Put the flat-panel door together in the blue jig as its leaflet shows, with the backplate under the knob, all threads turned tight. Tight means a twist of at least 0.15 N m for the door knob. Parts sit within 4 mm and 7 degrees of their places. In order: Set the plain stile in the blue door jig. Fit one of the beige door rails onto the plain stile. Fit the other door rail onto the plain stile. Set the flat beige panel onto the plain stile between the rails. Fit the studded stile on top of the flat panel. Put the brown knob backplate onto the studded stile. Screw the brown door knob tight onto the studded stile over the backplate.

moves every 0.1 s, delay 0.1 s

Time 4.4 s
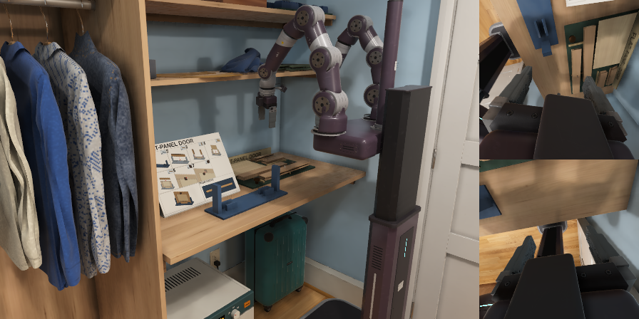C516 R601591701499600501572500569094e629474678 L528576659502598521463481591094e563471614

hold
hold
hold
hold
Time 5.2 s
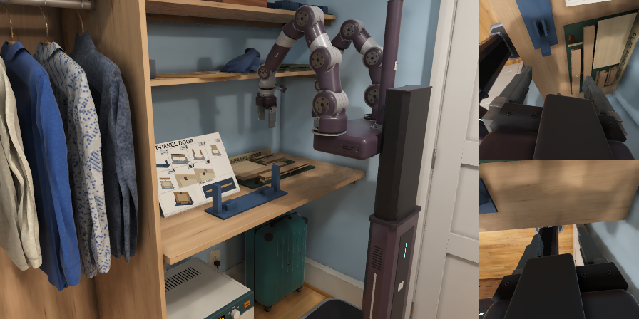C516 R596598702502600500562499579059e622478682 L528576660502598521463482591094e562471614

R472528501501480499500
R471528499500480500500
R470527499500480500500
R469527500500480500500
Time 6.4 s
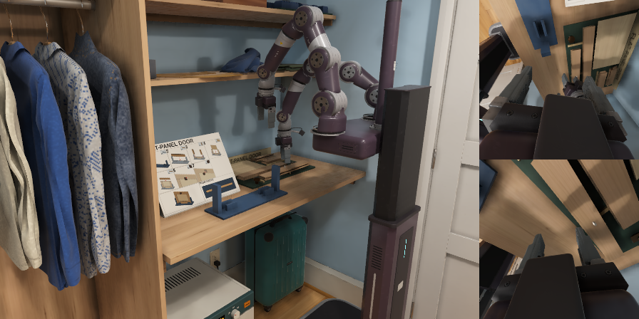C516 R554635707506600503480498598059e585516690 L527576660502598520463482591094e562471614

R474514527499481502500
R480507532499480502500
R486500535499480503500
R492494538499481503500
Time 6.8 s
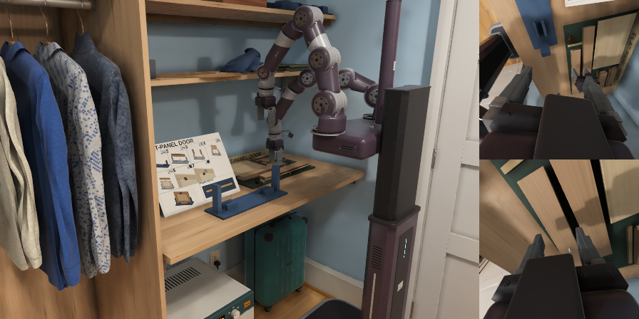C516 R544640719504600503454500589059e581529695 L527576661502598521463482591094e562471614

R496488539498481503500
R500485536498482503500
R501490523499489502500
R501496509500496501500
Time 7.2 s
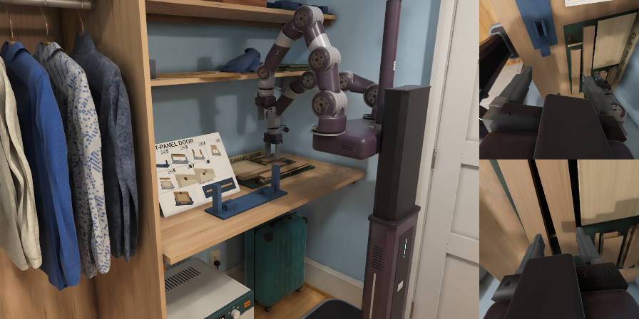C516 R542636734500600500432500573059e585532704 L527576661502598520463482591094e562471614

hold
hold
hold
hold
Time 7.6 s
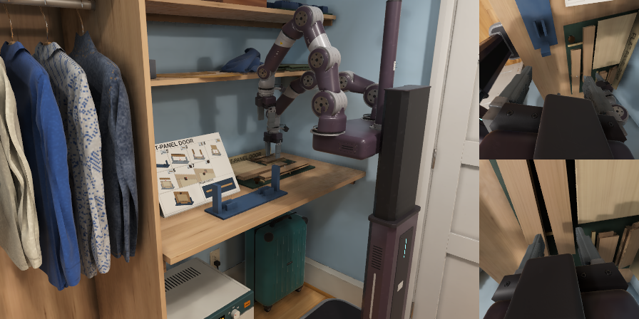C516 R542636735500600500431500572059e586532705 L527576660502598520463482591094e562471614

R502498499
hold
hold
hold
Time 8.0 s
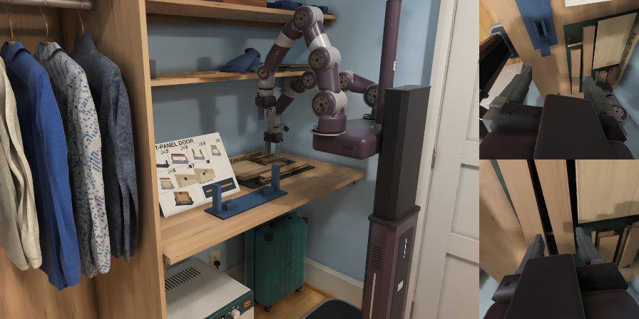C516 R542635735500600500431500573059e586532705 L527576661502598520463482591094e562471614

R498513500
R496527501
R497530501
R499524501
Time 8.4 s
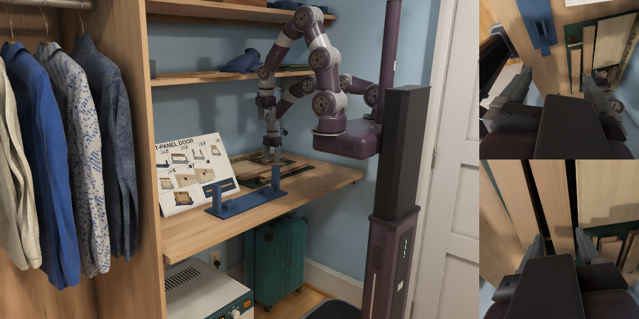C516 R541643735500600500431500573059e585538705 L527576660502598520463482591094e562471614

R500520500
R501517499
R501510499
hold
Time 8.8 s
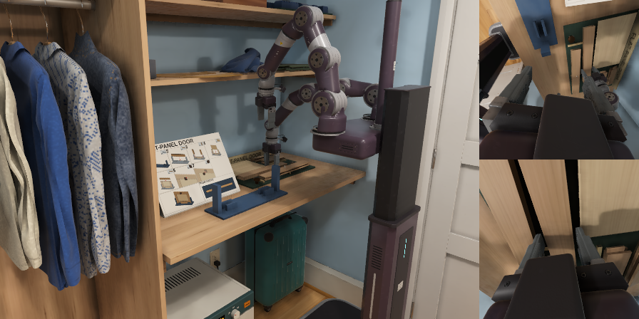C516 R541651735500600500431500573059e584547705 L527576661502598520463482591094e562471614

hold
R501499499500500500460
R501499499500500500460
R501499500500500500460
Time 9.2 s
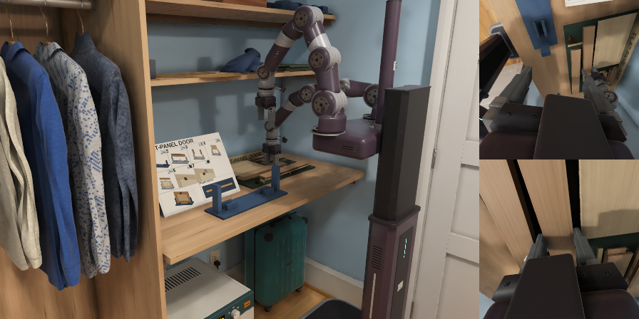C516 R540651735500600500431500573050e584548705 L527576661502598520463482591094e562471614

R501499500500500500490
R501499500500500500490
R501499499500500500490
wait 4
R502485499 L497498495500492498460
R500472500500500501500 L494497490500484496460
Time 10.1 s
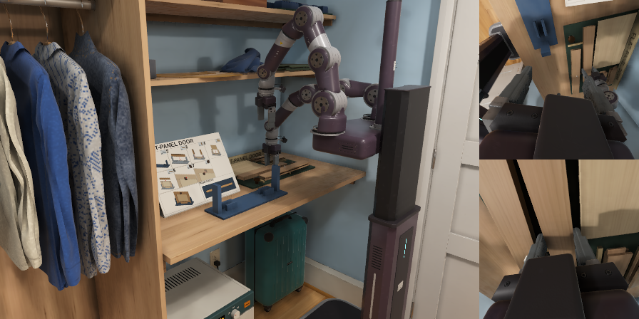C516 R540651735500600500431500572050e584549705 L527576661502598520463482591094e562471614

R491470505503499505500 L493497488500481495466
R484477509506498509500 L493497488501481495500
R478488513509497513500 L494497490501481495500
R474495515510497515500 L495497490500482495500
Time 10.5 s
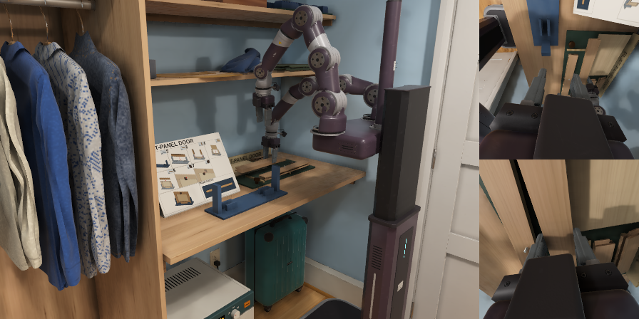C516 R537641737494600505430492571050e585539705 L524575656503598522440485578046e561471612

R475498512511497516500 L495498491500481496500
R477495509511496516500 L495498491500481496500
R480493504511496517500 L495498490500481495500
R484492499510497517500 L495498491500482495500
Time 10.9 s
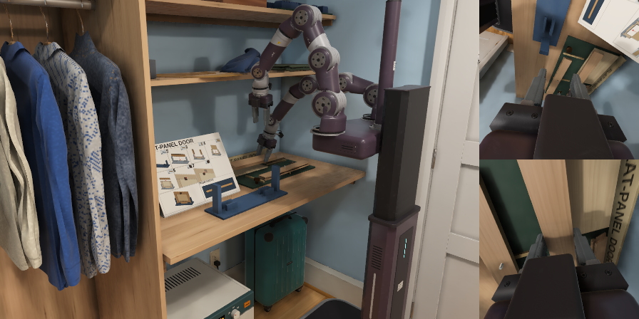C516 R526640743472594519432467565050e585537704 L521575653504597523420489558046e561471610

R490490493510497516500 L496499492500482495500
R497489486510497516500e504490489 L496499493500483496500
R509488476510498515500e506488484 L498499496500489497500
R522487467511499513500
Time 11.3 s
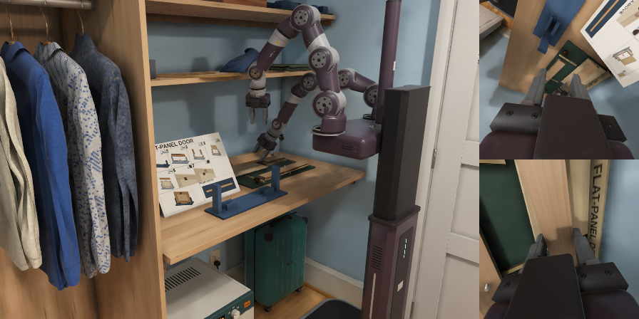C516 R521637741450581531440442555050e585534701 L519574649505597525407496535046e559471609

R530486463511499510500
R532487461509498508500 L502499499500500501500
R528484458508497507500
R522481456508495508500
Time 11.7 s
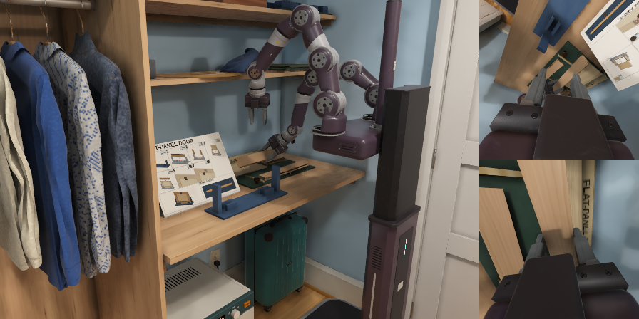C516 R532631726438566541449426544050e588527692 L518574649505597525405497532046e559471609

R512475455508493510500
R502470456509491512500
R494467458509491514500
R490466461509490515500 L502499500
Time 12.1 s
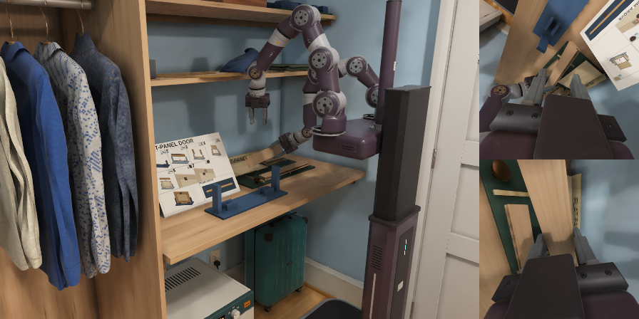C516 R538621707426552543457415529050e588522680 L518574649505597525405497532046e559471609

R487465463509490516500
R486465465509491516500
R486465467509492515500
R486464468509493516500
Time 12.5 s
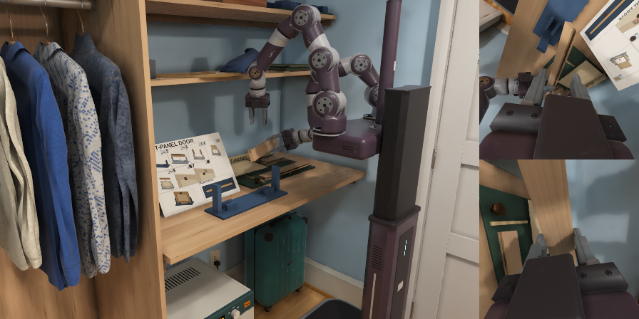C516 R533606691412529538474404512050e588521669 L518574649505597525405497532046e559471609

R487464469509494516500
R489466471510495516500
R493477482506497511500
hold
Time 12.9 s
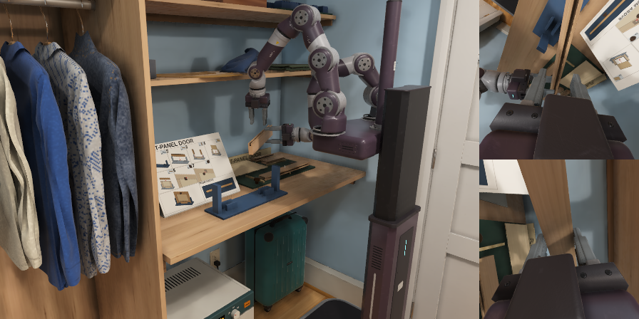C516 R527592678405504532495400496050e588521659 L518574649505597525405497532046e559471609

R501498499500499501500
hold
hold
hold
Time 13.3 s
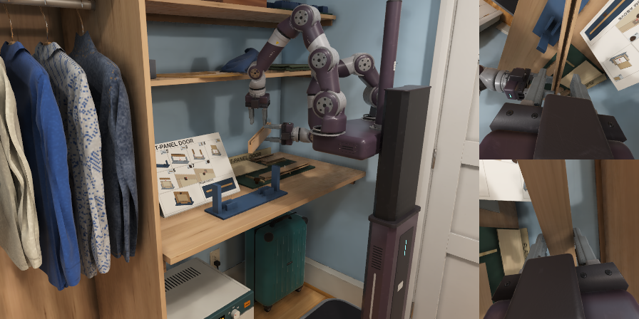C516 R526590677405500531498400494050e588522659 L518574649505597525405497532046e559471609

hold
hold
hold
L502510503501499498500
R502498500500500501500 L501521506502499496500
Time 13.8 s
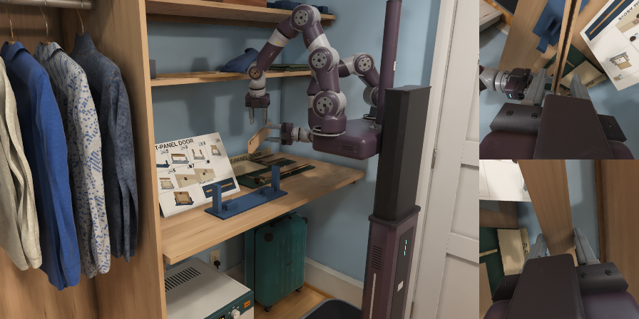C516 R526590677405500531498400494050e588522658 L518575649505597525405497531046e559471609

L501524506
L501520506501500499500
L503518505
L504516504
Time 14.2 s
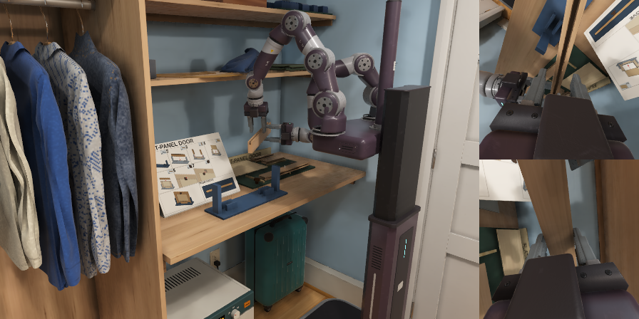C516 R526590677405500531498400494050e588522658 L518585652509596527405500531046e552475613

L504509502
L502502501
R501499500
hold
L502499500500500500460
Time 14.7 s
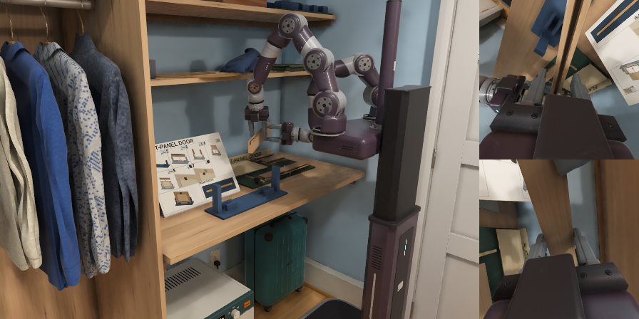C516 R526589677405499531499400494050e588522658 L519588653509596527405500531046e549477615

L502499500500500500460
L502499500500500500472
hold
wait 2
R502499500500500500516
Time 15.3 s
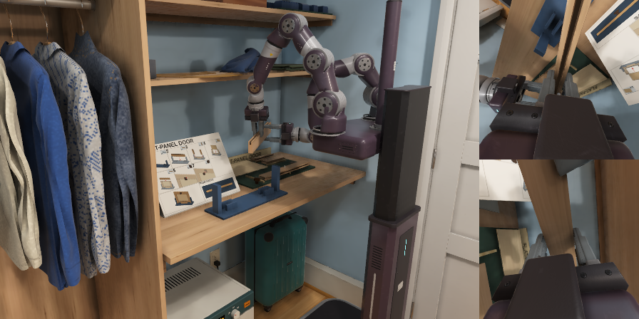C516 R526590677405499531499400494050e588522658 L519588653509596527405500531019e549477615

hold
hold
hold
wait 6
Re494500500 Le500500501
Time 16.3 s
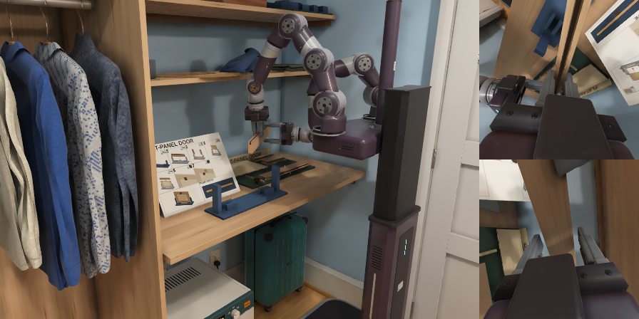C516 R526590677405500531498400494066e588522658 L519588653509596527405500531019e549477616

Re487500500 Le500500500
Re484500500 Le501500500
Re483500500 Le501500499
Re484501500 Le500501499
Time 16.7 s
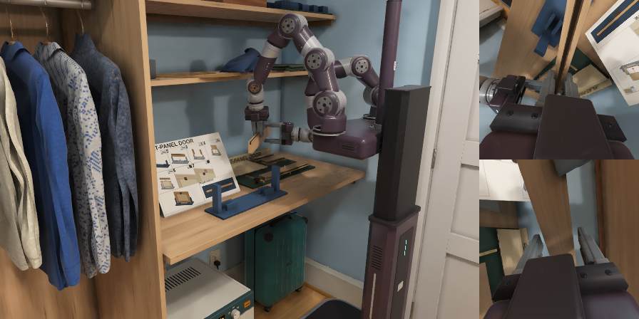C516 R526590677405500531498400494066e584521658 L519588653509596527405500531019e549477616

Re485501500 Le500501500
Re487502500 Le500501500
Re488502500 Le500501500
R501499500
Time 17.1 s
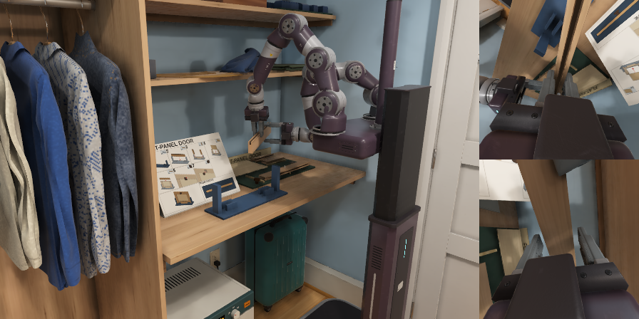C516 R526590677405500531498400494066e578521658 L519588653509596527405500531019e549477615

hold
R506498499
R518498495
R528498492
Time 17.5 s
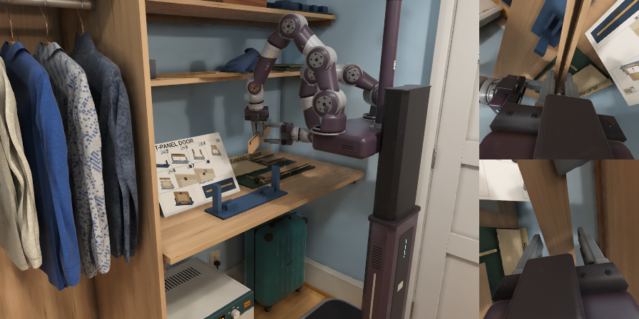C516 R527590677405500531498400494066e576522658 L519588653509596527405500531019e549477615

R532493494500498501500
R529486499499495501500 L500501497500501500500
R520478507499492502500 L494508487499506500500
R512471513499489503500 L488515478498511501500
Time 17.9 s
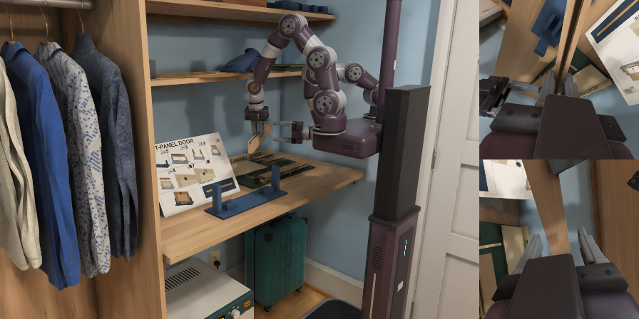C516 R539587674404500528498400494066e578521657 L518589652509596527405500531019e549478615

R511465516500487504500 L484521472498513501500
R516459516500484505500 L482525469498515501500
R515456518500484508500e552465558 L482528466498516502500e468519494
R510456521499485511500e555470547 L482527465498516503500e470519492
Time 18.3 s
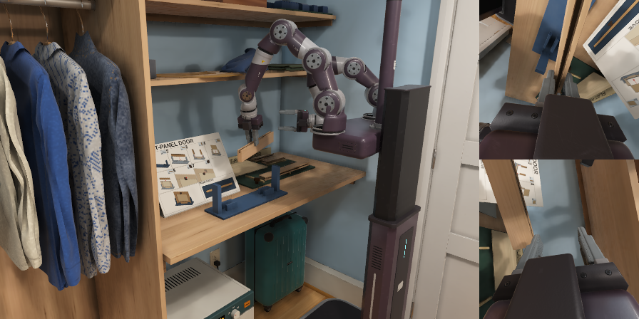C516 R544573680401496510504400495066e585510679 L511598641514597522413501549019e539484613

R497462525500485512500e540481538 L482528465498517503500e471521490
R481470527499485512500 L480528466498517503500
R468480527499485511500 L483522475498512502500
R461489525499485510500 L492510488
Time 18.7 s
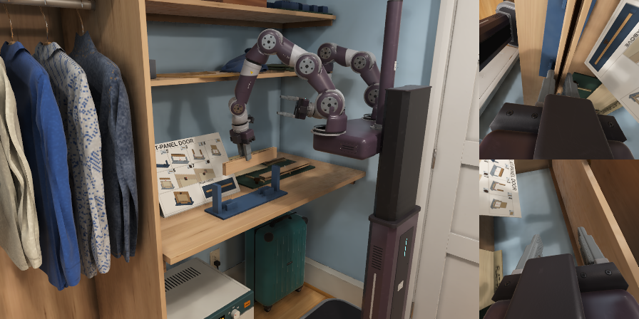C516 R542558690403480489520402499066e601501695 L503610627515597516427500569019e526493609

R471494518500489507500 L499501497
R490497508
hold
hold
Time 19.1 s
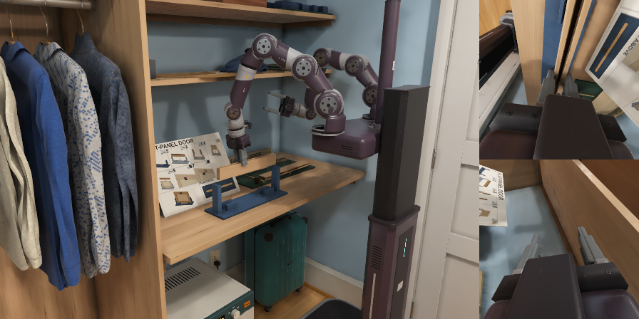C516 R530555698408470475530405504066e599506701 L500613624515598514430500572019e524495608

hold
hold
R499500501 L500499501
R500500502 L500499502
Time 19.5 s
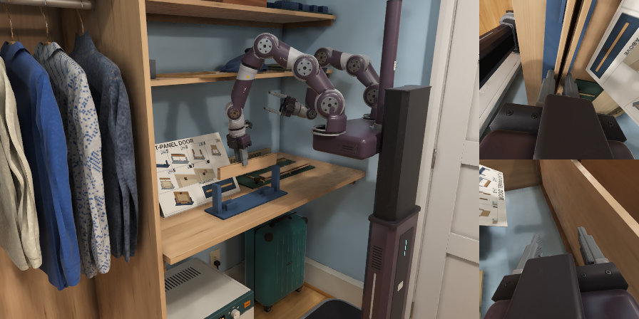C516 R530555697408470475530405503066e599506701 L501613624515598515430500572019e524495608

R501499501
L501498500
hold
hold
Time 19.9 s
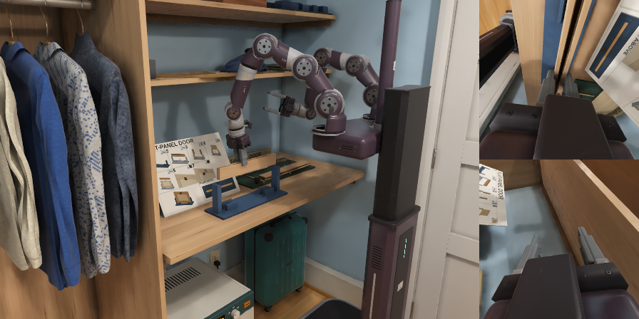C516 R530555698408470475530405504066e599506701 L500613624515598514430500572019e524495608

L502499501502501499500
L502499502504501497500
L502499502504500496500
L502499502504500496500
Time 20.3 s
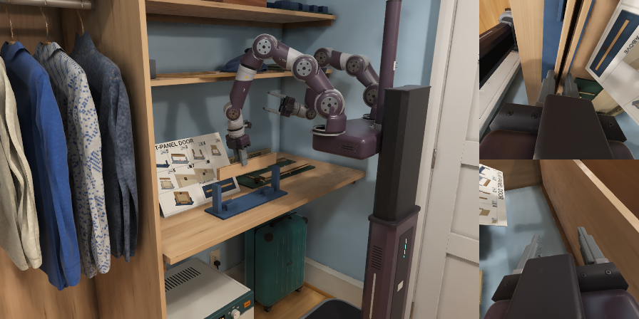C516 R530555698408470475530405503066e599506701 L500613625517597517431499572019e523496608

L502503501
L502508500
L502510500
L501509500
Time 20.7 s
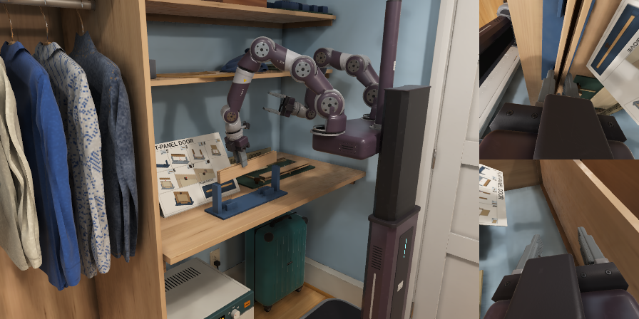C516 R530555698408470475530405503066e599506701 L500615625520596520431500572019e521498607

L500504498
L498501496
L499501497499500501500
L501503499497500503500
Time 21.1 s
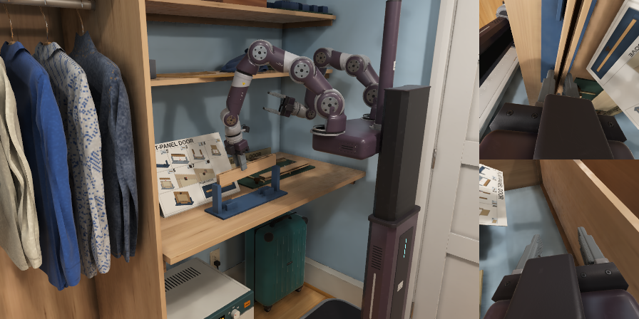C516 R530555698408470475530405503066e599506701 L500618624520596520431499572019e519500607

L502504501496500504500
L502503501497500504500
L502501500
hold
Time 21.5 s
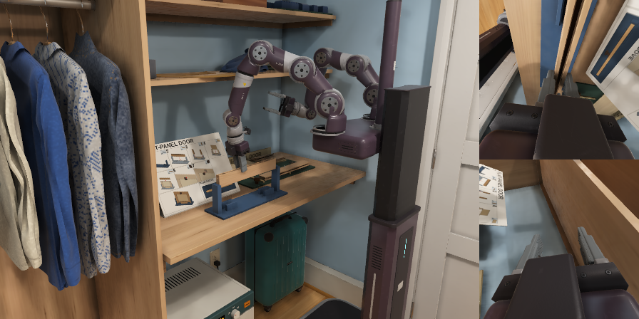C516 R530555698408470475530405504066e599506701 L500620625516598516431499572019e520501609

hold
hold
L502502500499500500500
L502508501
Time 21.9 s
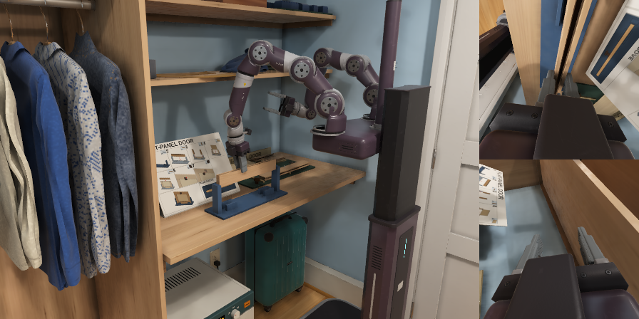C516 R530555698408470475530405503066e599506701 L500620624515598516431499572019e520501609

L502519501
L501528500
L502533500
L502532500
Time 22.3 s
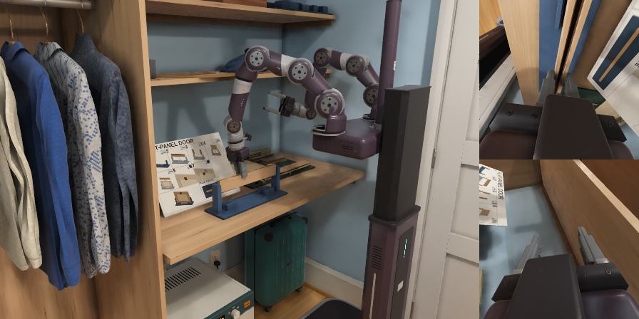C516 R530555698408470475530405503066e599506701 L500628625516598515431500572019e516507610

L502525500
L502517499
L502513499
L502512500
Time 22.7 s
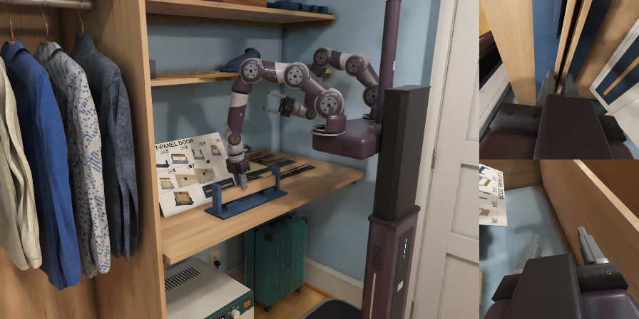C516 R530555698408471475530405503066e599506701 L500640625515598515431500572019e512517611

L501510501
L500508501
L500507501
L501505501
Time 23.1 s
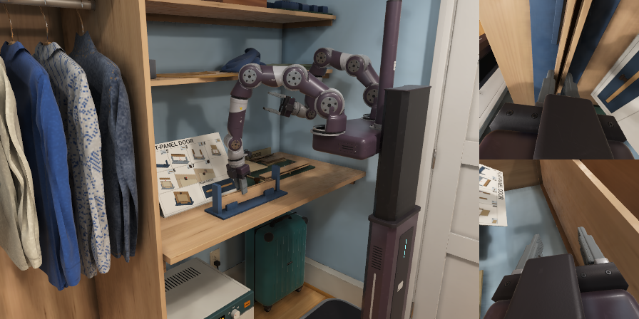C516 R530555698408470475530405503066e599506701 L500645625515598514430500572019e511522612

L501503501
hold
hold
L501499500500500500500
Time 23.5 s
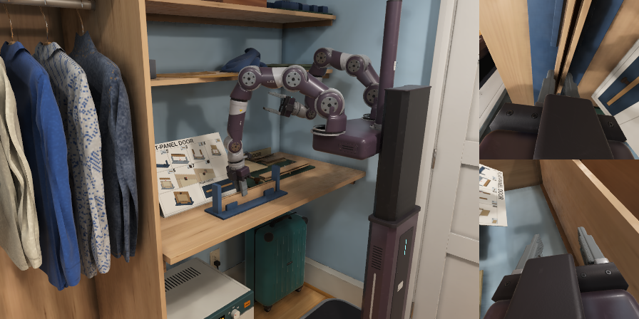C516 R530555698408470475530405503066e599507701 L500647625516598515431500572019e510523612

hold
hold
hold
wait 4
L501499500500500500521
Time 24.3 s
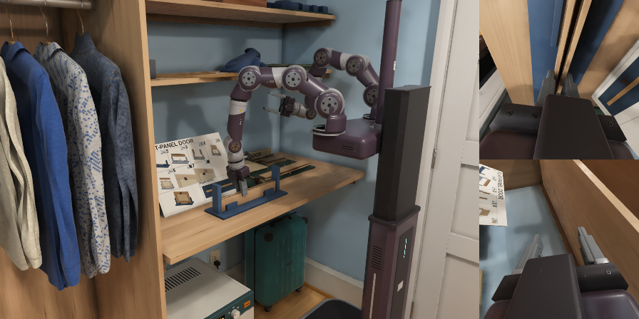C516 R530555698408470475530405503066e599506701 L500647625516598515431500572019e510523612

hold
hold
hold
hold
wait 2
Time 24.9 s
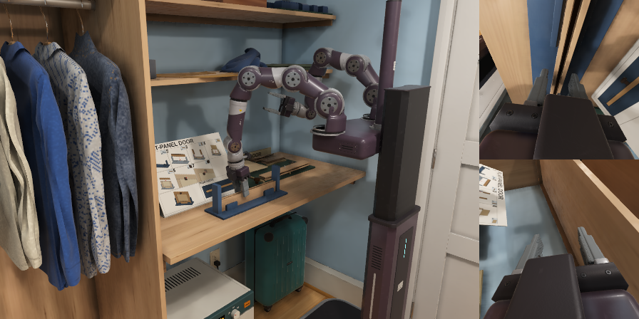C516 R530555698408470475530405503066e599506701 L500647625516598515431501572040e510523612

hold
L503499499
L503499499500500501500
hold
hold
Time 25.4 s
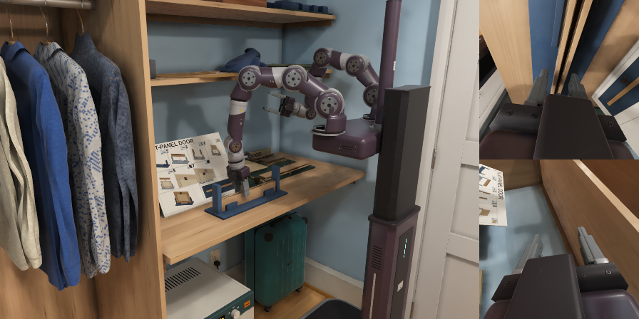C516 R530555698408470475530405503066e599506701 L500647624515598515430500572040e510523611

R512489487502495503488 L500487498
R522479473505489505500 L497474497
R528474467507487506500 L498468494
R529474468507487507500 L502470489500500499500
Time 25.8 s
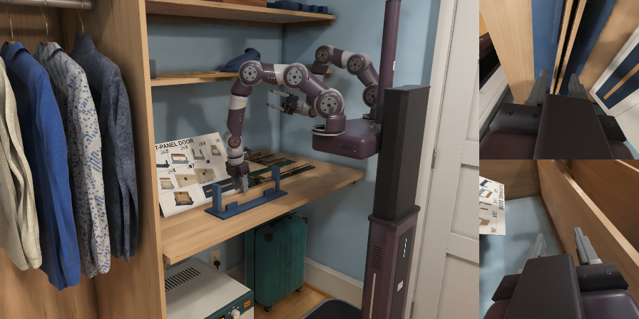C516 R535550691412468465533406502054e601504700 L499640623515598515431500572040e511519610

R529474468506486507500 L510476479501499497500
R526476470505486506500 L519482468501498495500
R517485481504490504500 L524487462502497494500
R507494492 L525489461502496494500
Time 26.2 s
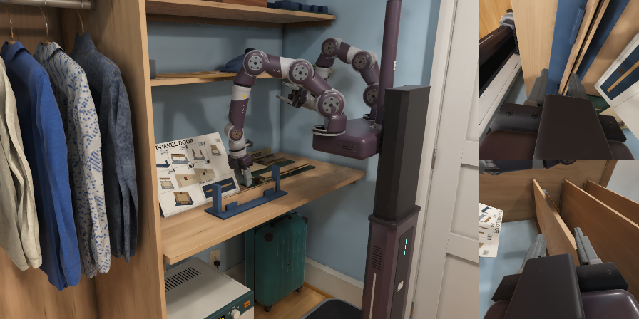C516 R546540678422465448540409501054e607496696 L504631613519597517429502571040e514509603

R502498499 L526489462502496494500
L525490465502496495500
L517493478
L508497491
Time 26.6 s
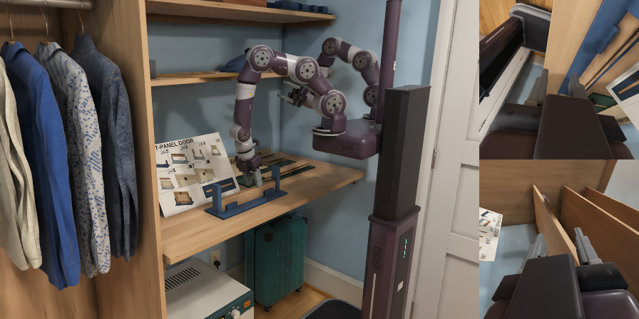C516 R546540677424465446541409501054e607495696 L513627598524595522425504566040e517505589

hold
hold
hold
hold
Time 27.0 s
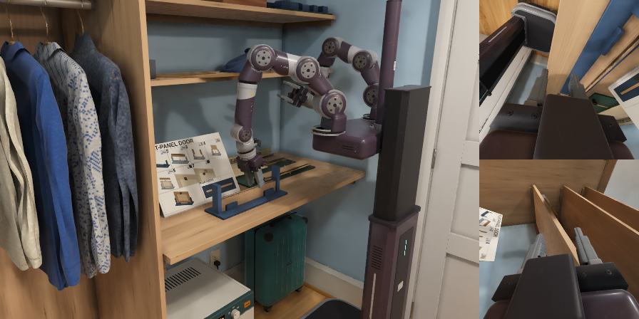C516 R546540678424465446541409501054e607495696 L514626597525594521425505566040e518505587

R504499498 L502499500
R504498498
R504498499
hold
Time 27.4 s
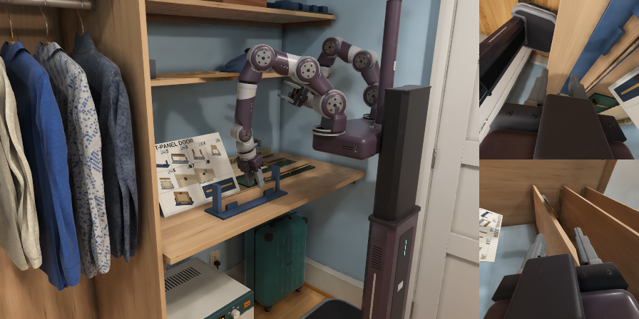C516 R547539677424465446541409501054e607495696 L514626597525595521425505566040e518505587

hold
hold
B500500503
B500500513
B500501528
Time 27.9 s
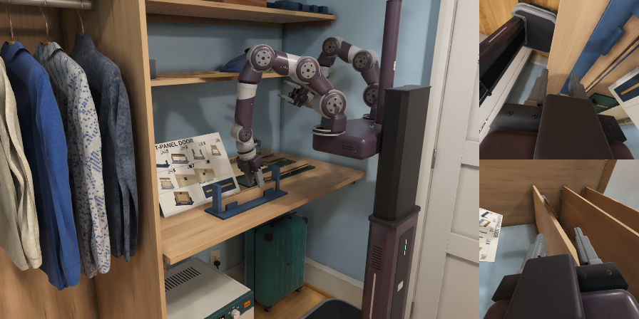C516 R547539677424465445541409501054e607495696 L514626597525595521425505566040e518505587

B500501542
B500501554
B500502564
B500502570
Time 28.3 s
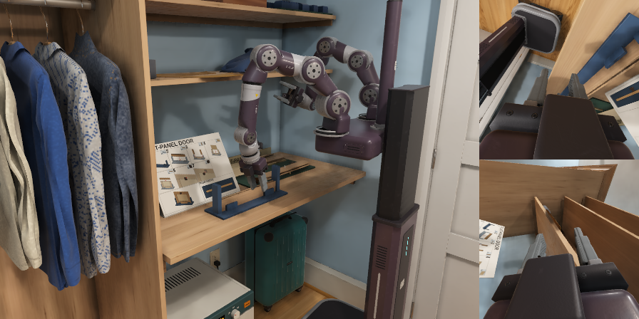C516 R540539667431465437541409506054e598495693 L517626584522595524418505557040e522505574

B500502574
B500502574
B500502572
B500502565
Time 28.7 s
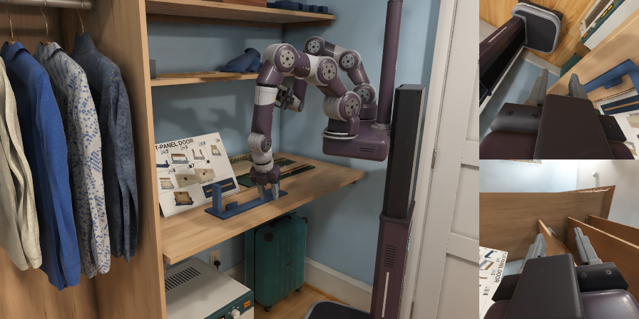C516 R531539647446465424539409514054e582495684 L526626561517594528408505538040e533505552

B500502556
B500501544
B500500530
B500500515
